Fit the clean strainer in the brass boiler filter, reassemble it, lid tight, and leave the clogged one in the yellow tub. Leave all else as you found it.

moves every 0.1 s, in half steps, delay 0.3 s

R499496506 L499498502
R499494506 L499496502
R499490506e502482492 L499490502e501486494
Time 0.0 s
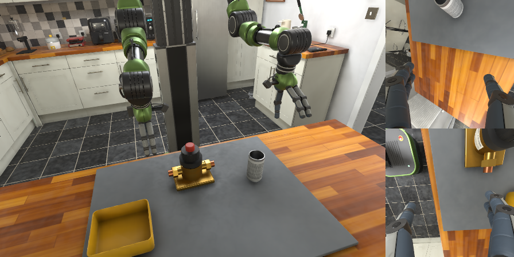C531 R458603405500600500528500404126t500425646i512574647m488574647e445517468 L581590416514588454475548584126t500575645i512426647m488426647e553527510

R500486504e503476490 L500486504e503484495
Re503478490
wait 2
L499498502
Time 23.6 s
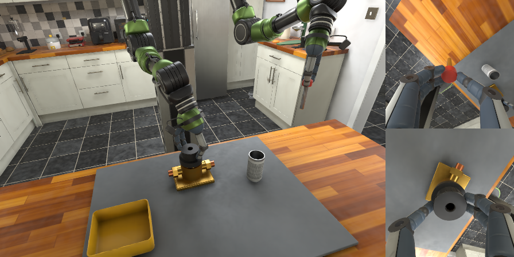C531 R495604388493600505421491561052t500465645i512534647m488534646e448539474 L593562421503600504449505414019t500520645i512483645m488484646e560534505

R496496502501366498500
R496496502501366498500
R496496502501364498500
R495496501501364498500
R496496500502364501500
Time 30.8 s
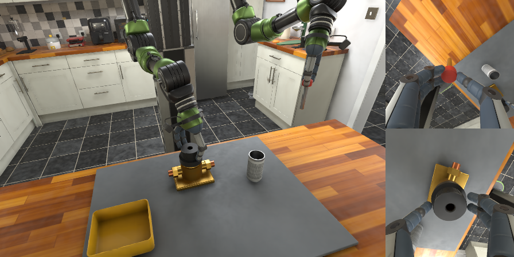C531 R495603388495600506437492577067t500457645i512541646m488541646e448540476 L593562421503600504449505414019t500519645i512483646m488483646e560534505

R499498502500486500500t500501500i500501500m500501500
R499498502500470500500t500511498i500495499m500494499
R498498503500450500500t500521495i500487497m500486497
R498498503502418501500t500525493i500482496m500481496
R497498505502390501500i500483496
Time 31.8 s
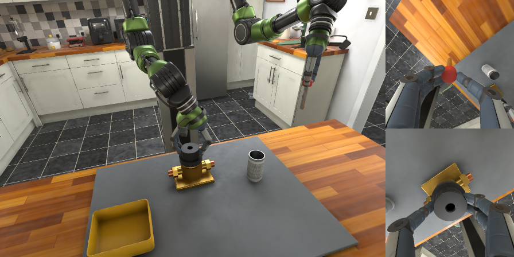C531 R495603388491600500400491500051t500466645i512533646m488533646e449535468 L593562421503600504449505414019t500519645i512483646m488483646e560534505

R495496501500366500500
R495496501502366501500
R495496501502366501500
R496496500502366501500
R496496500500364500500
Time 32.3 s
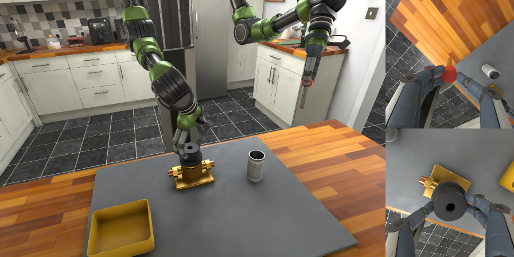C531 R495603388496600492449491414051t500465645i512533646m488533646e455524455 L593562422503600504449505414019t500519645i512483646m488483646e560534505

R496496500500364500500
R496496500499364502500
R496496500499364502500
R497496501497364501500
R497496501497366501500
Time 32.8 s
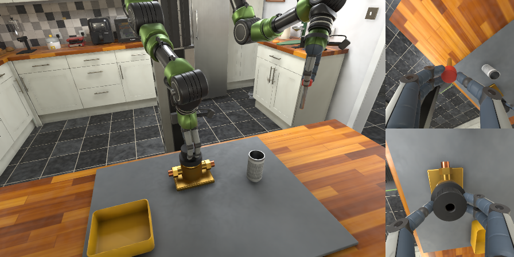C531 R495603388505600493548491413051t500465645i512532646m488533646e464512448 L593562422503600504449505414019t500519645i512483646m488483646e560534505

R498496499497366501500
R498496499497366501500
R500496500497364501500
R500496500497364501500
R500496500497364501500
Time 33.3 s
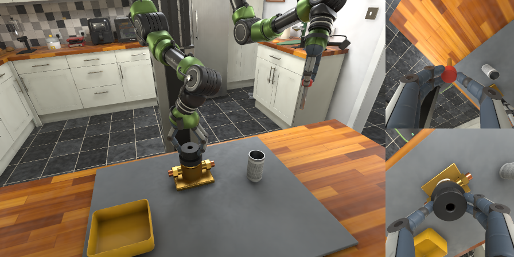C531 R495603388510600501599491496051t500465645i512532646m488533646e463524459 L593562421503600504449505414019t500519645i512483646m488483646e560534505

R500498500498364499500
R499496502498364499500
R501496503498364499500
R501496503497368498500
R501496503498386496500
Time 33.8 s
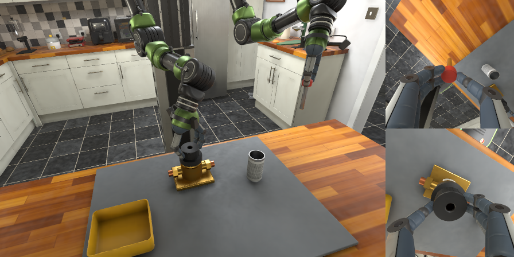C531 R495603388504600509553490584051t500465645i512532646m488533646e456535472 L593562421503600504449505414019t500519645i512483646m488483646e560534505

R499496502499410497500
R499498502498446499500
hold
hold
R499498502501498498500
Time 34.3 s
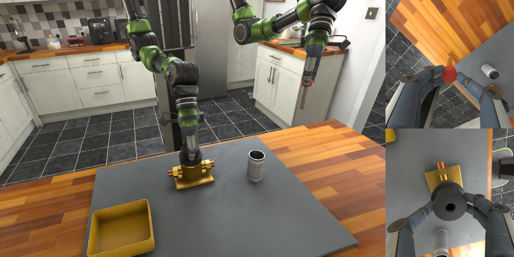C531 R495602388498600509477491597051t500465645i512533646m488533646e450539477 L593562421503600504449505414019t500519645i512483646m488483646e560534505

hold
hold
R498498503500502500500t500521495i500485497m500484497
R498498503500504500500t500507499i500495499m500495499
R498496503500508500500t500499500i500501500m500501500
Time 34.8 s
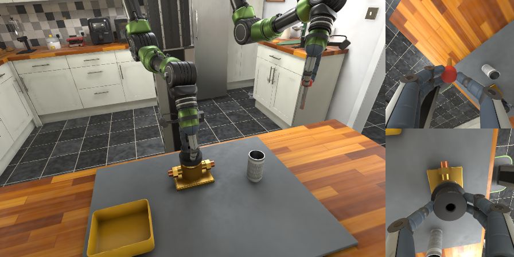C531 R495602388498600509474491596051t500465645i512533646m488533646e450539477 L593562421503600504449505414019t500519645i512483646m488483646e560534505

R498494503500516500500t500498500i500502500m500502500
R498496503500536500500t500497500i500503500m500503500
R499496502497558501500t500497500i500504500m500504500
R499498502497586501500t500494500i500507500m500506500
R499498502497608501500m500505500
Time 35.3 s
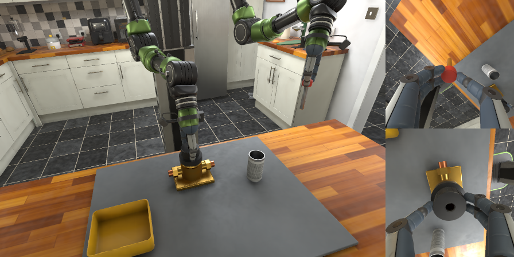C531 R495602388499600509489491599058t500461645i512535646m488536646e451539477 L593562421503600504449505414019t500519645i512483646m488483646e560534505

R497498501496622502500t500498500
R499498502496628502500i500501500
R499500502496628502500
R497502501498624503500
R497500501498608503500
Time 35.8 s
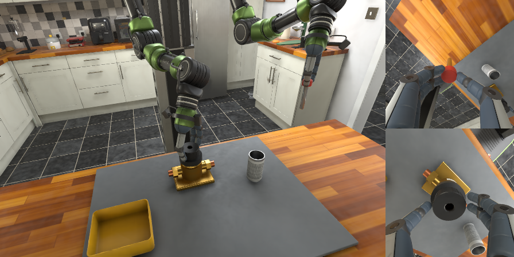C531 R495602388505600505568493573068t500457645i512541646m488541646e457535472 L593562421503600504449505414019t500519645i512483646m488483646e560534505

R497498501500588504500
R496496502501554503500
hold
R498498503500506500500
hold
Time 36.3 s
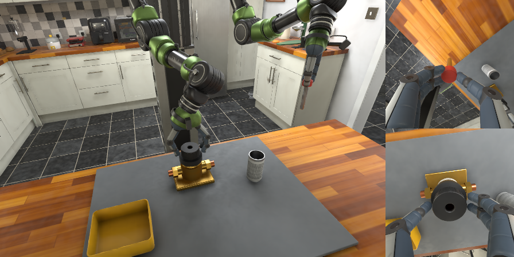C531 R495603388504600501599496515067t500457645i512541646m488541646e464525462 L593562421503600504449505414019t500519645i512483646m488483646e560534505

hold
R498498503500498500500t500505500i500496500m500496500
R498498503500496500500t500512500i500488500m500488500
R496498502500492500500t500512500i500488500m500488500
R497498501500486500500t500501500i500501500m500501500
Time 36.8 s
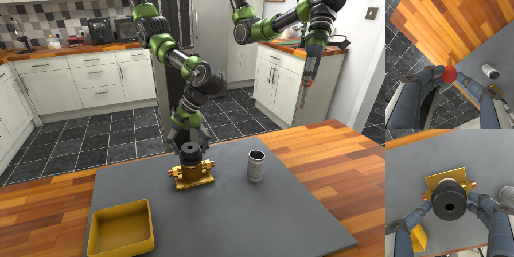C531 R495603388504600501599496512066t500458645i512541646m488540646e464524461 L593562422503600504449505414019t500519645i512483646m488483646e560534505

R499498502500470500500t500506499i500497499m500498499
R499498502500450500500t500516496i500489497m500489497
R499498502499418497500t500526493i500481496m500481496
R499496502499392497500
R499496502498374499500t500527493i500480496m500480496
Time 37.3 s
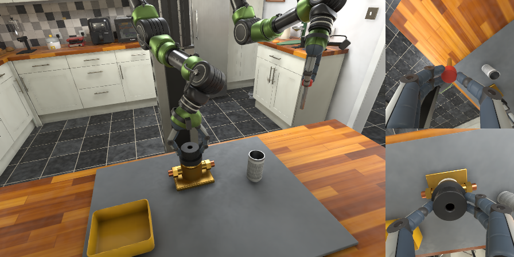C531 R495603388504600502595496529053t500465645i512534646m488534646e463527464 L593562421503600504449505414019t500519645i512483646m488483646e560534505

R498496503498368499500
R498496503498366499500
R498496503498370499500
R498494503498388499500
R498492503498412499500
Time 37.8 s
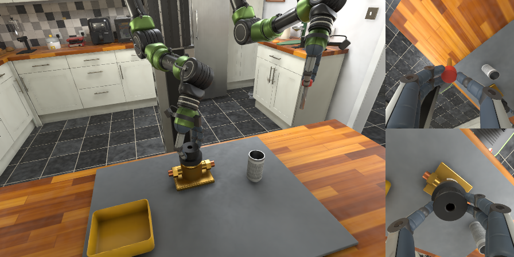C531 R495603388501600505524495597051t500465645i512533646m488533646e454538476 L593562421503600504449505414019t500519645i512483646m488483646e560534505

R499492502498446499500
R499494502499474497500
hold
hold
hold
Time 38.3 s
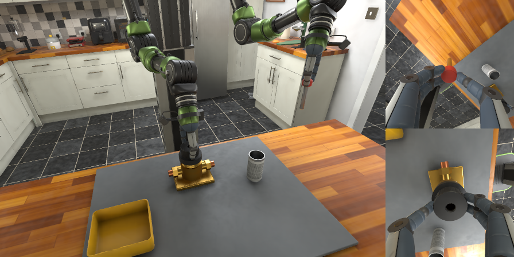C531 R495601388499600504474496596051t500466645i512534646m488533646e449541479 L593562422503600504449505414019t500519645i512483646m488483646e560534505

R496474502
R495448504
R485422505500504500500
R469414509502510501500
R440434515502518501500
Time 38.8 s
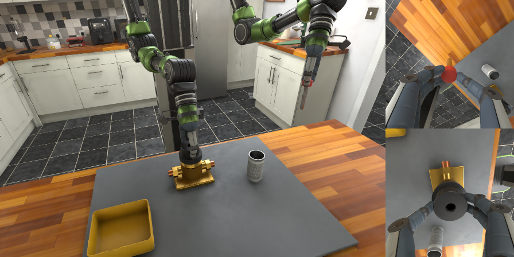C531 R495598388499600504474496596051t500466645i512534646m488533646e449541479 L593562421503600504449505414019t500519645i512483646m488483646e560534505

R412464522502524501500
R396488527502528501500
R390494528500530500500
R390496528500532500500
R393496527500532500500
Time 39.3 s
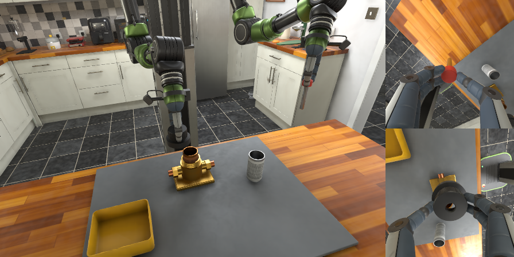C531 R479586392500600505490495599051t500466645i512534646m488533646e443544484 L593562421503600504449505414019t500519645i512483646m488483646e560534505

R407496524502528501500
R428496520502522501500
R455496513
hold
hold
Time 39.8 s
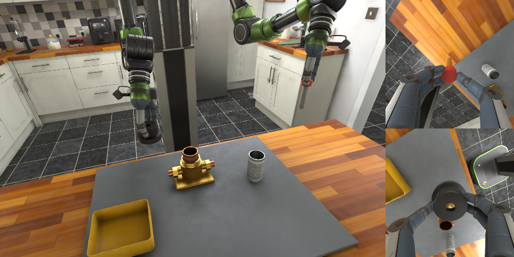C531 R458585397501600505511495599051t500466645i512534646m488533646e436547493 L593562421503600504449505414019t500519645i512483646m488483646e560534505

hold
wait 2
R499502502 L498500503
R499510502e502512497 L498510503e502510497
R499524502e502526497 L499524502e502524497
R499540502e501542498 L499540502e503538495
